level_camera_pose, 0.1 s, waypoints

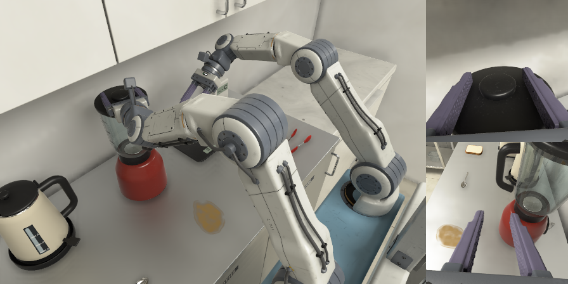R -94 536 753, -55 54 -63, -75 0 66, 38. L -270 451 731, -48 12 87, 88 0 48, 75. Camera 832, -1 66 75, 100 1 0
R477634438445554437425500566038 L433613433452512587588500548075

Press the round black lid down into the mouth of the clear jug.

L433613431
